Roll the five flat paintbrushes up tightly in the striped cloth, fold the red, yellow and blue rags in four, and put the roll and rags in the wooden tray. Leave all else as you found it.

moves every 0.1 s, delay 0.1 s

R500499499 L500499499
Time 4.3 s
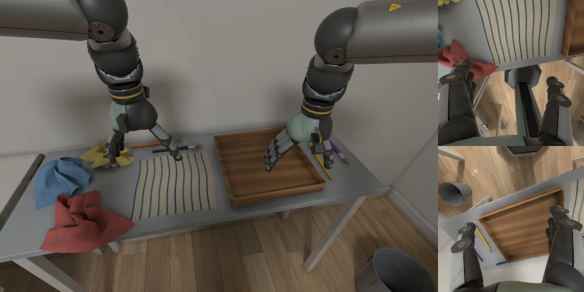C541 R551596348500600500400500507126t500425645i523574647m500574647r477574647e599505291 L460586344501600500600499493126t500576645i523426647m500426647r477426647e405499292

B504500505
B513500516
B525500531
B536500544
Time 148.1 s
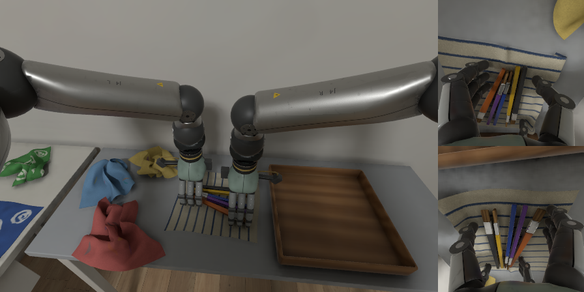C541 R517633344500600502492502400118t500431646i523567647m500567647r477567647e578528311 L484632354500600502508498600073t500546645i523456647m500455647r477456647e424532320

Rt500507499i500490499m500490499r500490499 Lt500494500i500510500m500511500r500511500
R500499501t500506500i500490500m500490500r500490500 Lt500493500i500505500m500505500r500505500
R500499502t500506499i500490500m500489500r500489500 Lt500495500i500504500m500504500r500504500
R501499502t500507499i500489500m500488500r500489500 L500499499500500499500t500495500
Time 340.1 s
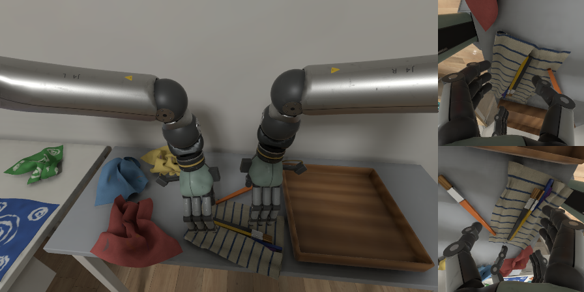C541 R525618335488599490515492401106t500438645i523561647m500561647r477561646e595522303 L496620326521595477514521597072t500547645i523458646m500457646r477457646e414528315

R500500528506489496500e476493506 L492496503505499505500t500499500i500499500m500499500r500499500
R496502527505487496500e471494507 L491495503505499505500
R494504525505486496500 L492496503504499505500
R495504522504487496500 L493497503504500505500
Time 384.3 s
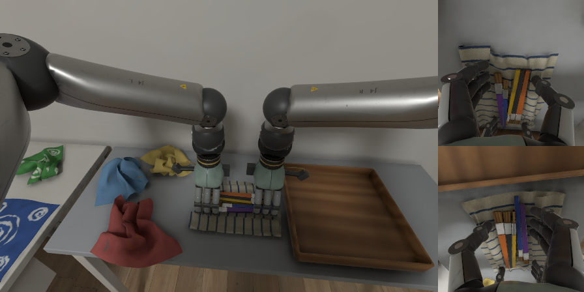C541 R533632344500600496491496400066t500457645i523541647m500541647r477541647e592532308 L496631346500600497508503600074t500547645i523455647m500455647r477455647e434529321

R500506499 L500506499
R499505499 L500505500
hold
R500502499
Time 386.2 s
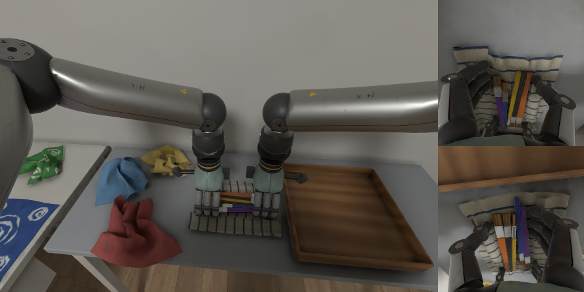C541 R533634344500600497491497400067t500456645i523541647m500541647r477541647e592533309 L496633345500600498508502600076t500549645i523454647m500455647r477455647e434531321

R499501485t500502500 L499501486
R499501484 L499501484
R500501483 L498501483t500497500
R500501483t500503500 L498501483
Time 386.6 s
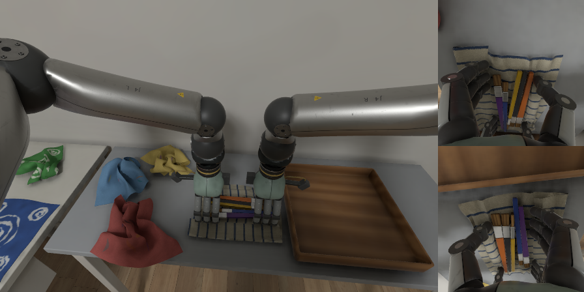C541 R533634338500600497491497400067t500456645i523541647m500541647r477541647e594533308 L496633340500600498508502600077t500549645i523454647m500455647r477455647e432531321

R499501484 L498501484t500497500
R499501484 L499500484t500497500
R499501484 L499501484t500497500
R500501483 L499501484t500497500
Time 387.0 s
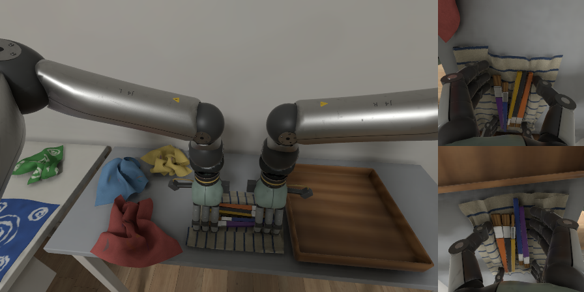C541 R533634332500600497491497400066t500457645i523541647m500541647r477541647e597533307 L496633334500600498508502600075t500548645i523454647m500455647r477455647e430531321

R500501483 L498501484
R500501483 L498501484
R499501483 L499501484t500498501
R499501484 L499501484
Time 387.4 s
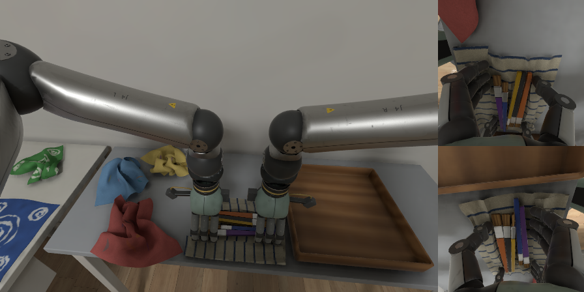C541 R533634325499600497491497400066t500457645i523541647m500541647r477541647e598534306 L495633328500600498508502600074t500547644i523455647m500455647r477455647e429531321

R500501484t500502499 L499501484
R500501483 L499501484
R499501483 L498501484
R499500484 L498501484
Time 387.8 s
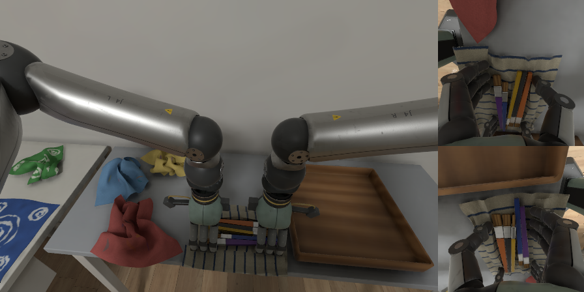C541 R532634319499600497491497400065t500458645i523541647m500541647r477541647e600534306 L495633322500600498508502600074t500547645i523455647m500455647r477455647e429531321

R500501486500500500500t500501500 L499501486
R500501489 L499501488
R500501491t500501501 L499501491
L499501494t500498500
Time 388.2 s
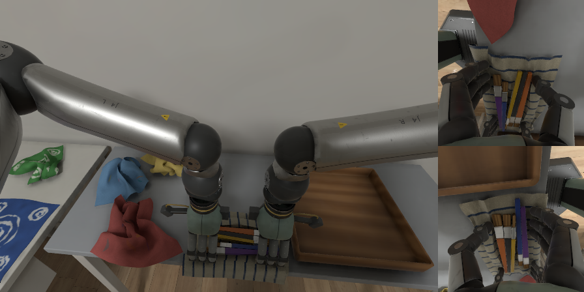C541 R532634314499600497491497400065t500458644i523541647m500541647r477541647e600534306 L495633316500600498508502600074t500547645i523455647m500455647r477455647e429531321

R500501497t500501501
Rt500501501
hold
hold
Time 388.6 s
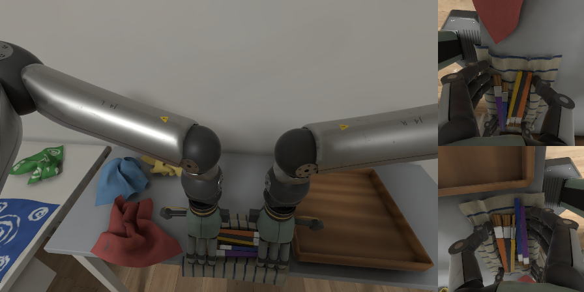C541 R532634313499600498491498400066t500457645i523541647m500541647r477541647e600534306 L495633315500600498508502600074t500547645i523455647m500455647r477455647e429531321

hold
hold
Lt500499500
R500501498t500501500
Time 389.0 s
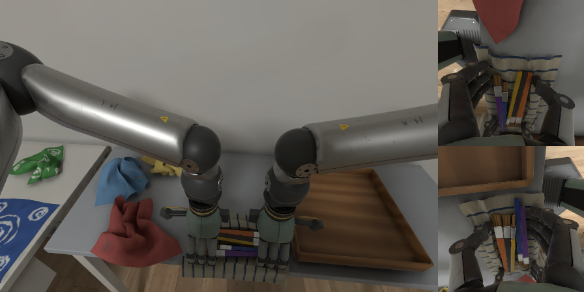C541 R532634313499600498491498400066t500457645i523541647m500541647r477541647e600534306 L495633315500600498508502600074t500547645i523455647m500455647r477455647e429531321

R500501495 L499501496
R500501493 L499501495
R500501492 L499501494
R499501493 L499501495
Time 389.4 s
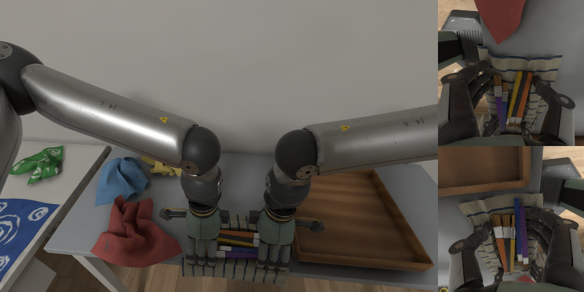C541 R532634311499600498491497400067t500457645i523541647m500541647r477541647e600534305 L495633314500600498508502600074t500547645i523455647m500455647r477455647e429531321

Rt500502500
hold
R500501498
Rt500502499
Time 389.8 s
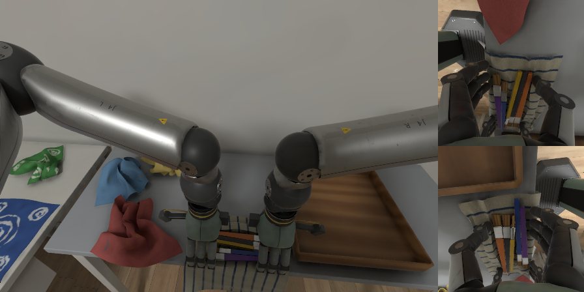C541 R532634310499600497491497400066t500457645i523541647m500541647r477541647e600534306 L495633314500600498508502600074t500547645i523455647m500455647r477455647e429531321

hold
hold
hold
Rt500499500i500502500m500502500r500502500 L500501498t500502500i500498500m500497500r500498500
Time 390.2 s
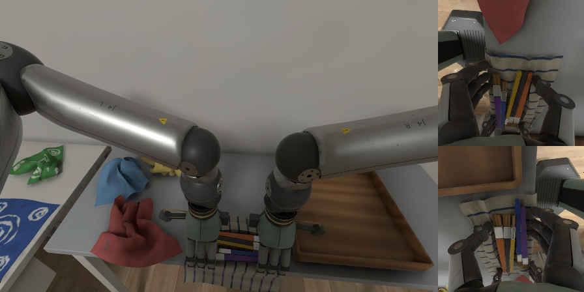C541 R532634310499600497491497400065t500458644i523541647m500541647r477541647e600534306 L495633314500600498508502600074t500547645i523455647m500455647r477455647e429531321

R500501497t500495501i500506500m500506500r500505500 L499501496t500506500i500494500m500494500r500494500
R500501496t500490501i500509500m500509500r500509500 L499501495t500511500i500491500m500491500r500491500
R500501496t500485500i500511500m500511500r500511500 L499501496t500515499i500489500m500489500r500489500
R500501496t500481499i500511500m500511500r500511500 L499501496t500515499
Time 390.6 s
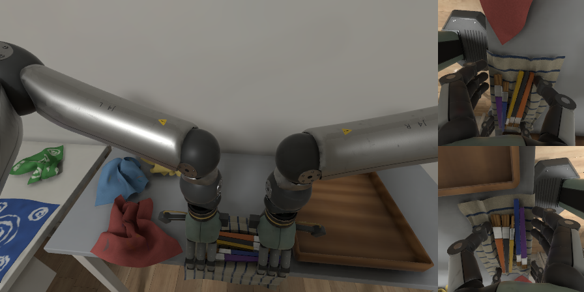C541 R532634309499600497491497400074t500455645i523546647m500546647r477546647e600534306 L495633313500600498508502600084t500552645i523449647m500450647r477449647e429531321

R500501496t500483499 L499501496t500512499i500495500r500495500
R499500497t500487499 L499500496t500508499
R499500496t500492499 L499500496
R499500496 L499501496m500499500
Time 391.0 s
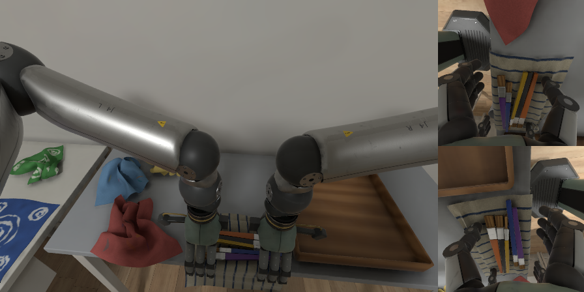C541 R532634308499600497491497400102t500436644i523556647m500556647r477556647e600534306 L495633311500600498508502600106t500566644i523442647m500442647r477442647e429531321

R500501496 L500501496499500500500t500501500
R500501496t500501500 L500500496t500499500
R500500496t500503501 Lt500496501
R500500497t500505501 L499501499t500495501
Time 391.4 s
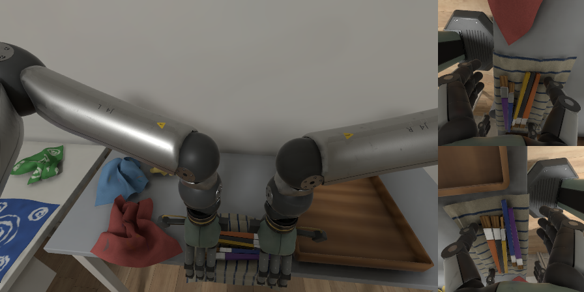C541 R532634306499600497491497400107t500432643i523556647m500556647r477556647e600535306 L495634310500600497508503600110t500569643i523441647m500441647r477441647e429532321

Rt500506501 Lt500494501
Rt500507501 Lt500493502
Rt500508502 Lt500493502
Rt500508502 L500501498t500492502
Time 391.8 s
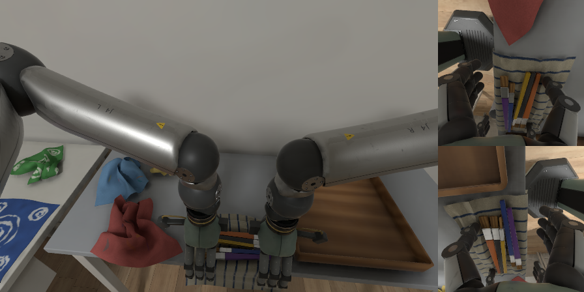C541 R532634306499600497491497400104t500435644i523556647m500556647r477556647e600535306 L495634310500600497508503600107t500566644i523441647m500441647r477441647e429532321

Rt500508502
Rt500508501 Lt500492501
hold
Rt500507501 Lt500493501
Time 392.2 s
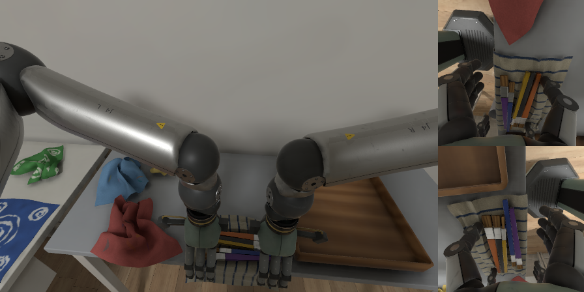C541 R532634306499600498491498400099t500440645i523556647m500556647r477556647e600534306 L495633310500600498508502600103t500562645i523441647m500441647r477441647e429532321

hold
hold
hold
Rt500504500
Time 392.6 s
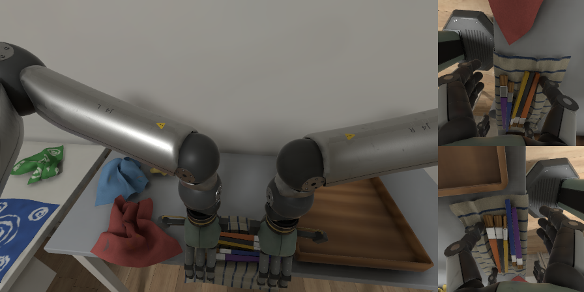C541 R532634306499600498491498400097t500442645i523556647m500556647r477556647e600534306 L495633310500600498508502600101t500560645i523441647m500441647r477441647e429532321

hold
hold
Rt500502500
hold
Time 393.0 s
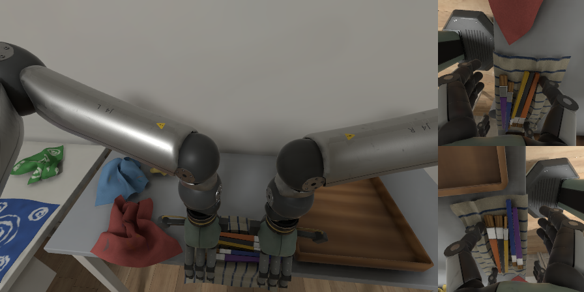C541 R532634306499600498491498400096t500443645i523556647m500556647r477556647e600534306 L495633310500600498508502600101t500560645i523441647m500441647r477441647e429532321

hold
Rt500501501 Lt500496502
hold
L499502499t500497501
R500501500498500500500 L499501500
R500500502497500500500t500501500 L499501502497500501500
